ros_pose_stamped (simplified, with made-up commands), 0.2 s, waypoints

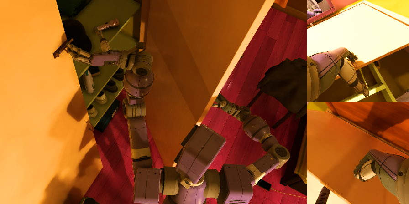R 494 -126 1154, -44 87 21, 90 41 17, 0, tips 15 41 123, 21 51 126, 4 50 125, -12 51 122. L 419 453 1658, 64 74 22, 75 -66 0, 96, tips 15 12 123, 21 -105 124, 5 -103 126, -13 -101 123. Camera -201 250 2366, 48 -6 -87, 4 -100 9
right_pose: {position: {x: 0.4935, y: -0.1256, z: 1.1539}, orientation: {x: -0.282, y: -0.560, z: -0.466, w: 0.625}}
right_gripper: {position: 0.0000}
right_thumb: {thumb_x: 0.0149, thumb_y: 0.0410, thumb_z: 0.1234}
right_index: {index_x: 0.0210, index_y: 0.0511, index_z: 0.1255}
right_middle: {middle_x: 0.0039, middle_y: 0.0496, middle_z: 0.1247}
right_ring: {ring_x: -0.0124, ring_y: 0.0512, ring_z: 0.1217}
left_pose: {position: {x: 0.4186, y: 0.4527, z: 1.6576}, orientation: {x: -0.566, y: -0.258, z: -0.712, w: 0.324}}
left_gripper: {position: 0.0960}
left_thumb: {thumb_x: 0.0152, thumb_y: 0.0122, thumb_z: 0.1227}
left_index: {index_x: 0.0214, index_y: -0.1055, index_z: 0.1242}
left_middle: {middle_x: 0.0053, middle_y: -0.1035, middle_z: 0.1256}
left_ring: {ring_x: -0.0133, ring_y: -0.1008, ring_z: 0.1229}

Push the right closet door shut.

right_pose: {position: {x: 0.4926, y: -0.1245, z: 1.1544}, orientation: {x: -0.282, y: -0.560, z: -0.466, w: 0.624}}
right_thumb: {thumb_x: 0.0158, thumb_y: 0.0445, thumb_z: 0.1227}
right_index: {index_x: 0.0213, index_y: 0.0487, index_z: 0.1246}
right_middle: {middle_x: 0.0040, middle_y: 0.0495, middle_z: 0.1244}
left_pose: {position: {x: 0.4055, y: 0.4619, z: 1.6576}, orientation: {x: -0.566, y: -0.259, z: -0.712, w: 0.325}}
left_thumb: {thumb_x: 0.0152, thumb_y: 0.0123, thumb_z: 0.1226}
left_index: {index_x: 0.0214, index_y: -0.1053, index_z: 0.1237}
left_middle: {middle_x: 0.0032, middle_y: -0.1076, middle_z: 0.1247}
left_ring: {ring_x: -0.0122, ring_y: -0.1091, ring_z: 0.1210}
